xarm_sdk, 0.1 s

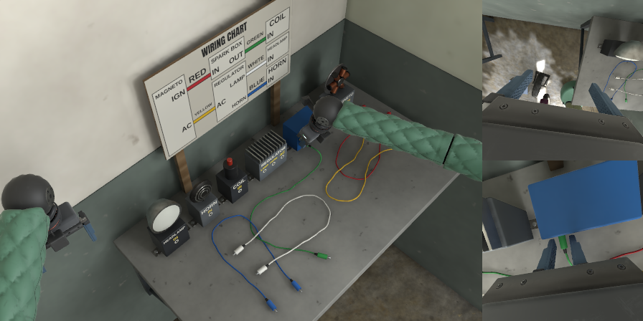R 901 -361 53, 35 3 -94, 9 -100 0, 26. L 820 421 353, 0 0 -100, 0 -100 0, 110. Base. Camera 165 376 1288, 52 -33 -79, -60 -80 -6
right.set_servo_cartesian([900.7, -360.8, 53.1, -180.0, -20.3, 5.4])
right.set_gripper_position(203)
left.set_servo_cartesian([820.3, 421.3, 352.9, 179.9, 0.1, 0.0])
left.set_gripper_position(850)
base.move(0.0, 0.0, 0.0)

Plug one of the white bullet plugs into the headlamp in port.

right.set_servo_cartesian([893.9, -360.1, 65.4, -180.0, -20.2, 5.9])
left.set_servo_cartesian([821.7, 421.2, 352.0, 179.9, 0.2, 0.0])
base.move(-0.1, 0.0, 0.0)
